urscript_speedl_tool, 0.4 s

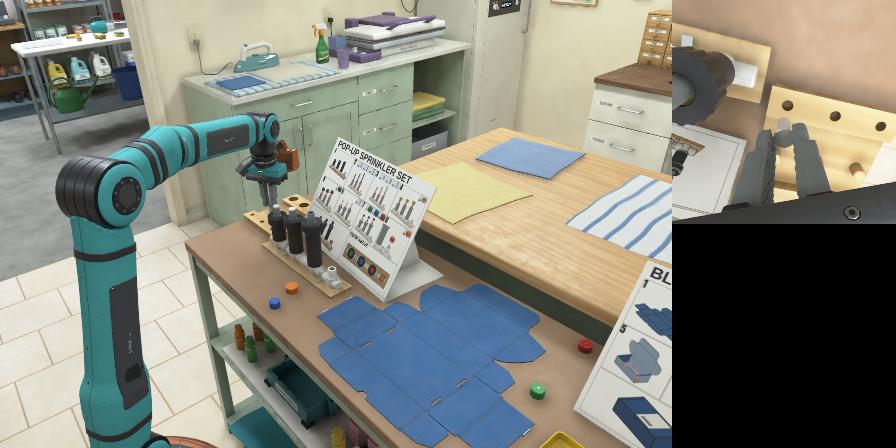R -221 683 1349, 0 100 0, -90 0 44, 16. Base. Camera 793, -2 49 87, 100 4 0

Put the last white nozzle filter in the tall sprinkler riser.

speedl(in_tool([0.052, -0.090, -0.189, -0.02, 0.00, 0.30]), a=5)
rq_move(232)
set_base([0.000, 0.000, 0.000])
